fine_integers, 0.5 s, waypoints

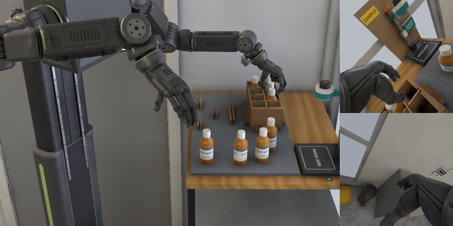R 524 -215 469, 0 0 -100, 100 0 0, 81, tips 13 -10 103, 18 89 104, 3 90 105, -11 90 102, -24 88 86. L 420 543 168, 4 0 -100, -95 -32 -4, 34, tips 12 -16 104, 20 -63 105, 6 -62 105, -8 -34 55, -18 -33 50. Base. Camera 1107 -1042 1044, -51 70 -49, 82 57 -3
52362,-21509,46940,-22203,-22182,20,8060,1253,-1035,10329,1775,8898,10427,330,8962,10528,-1055,8990,10218,-2367,8784,8576,41999,54335,16838,-25315,18266,-516,3397,1246,-1601,10421,2007,-6285,10547,580,-6231,10473,-835,-3364,5531,-1795,-3260,4975,0,0,0

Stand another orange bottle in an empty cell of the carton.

52403,-21592,46909,-22201,-22181,-5,8060,1252,-1034,10329,1776,8898,10428,330,8961,10528,-1056,8989,10218,-2368,8783,8577,48558,40114,16191,-24349,19566,-203,3377,1231,-1598,10420,2008,-6310,10548,575,-6165,10467,-841,-3409,5516,-1776,-3264,4984,-1,-3,1
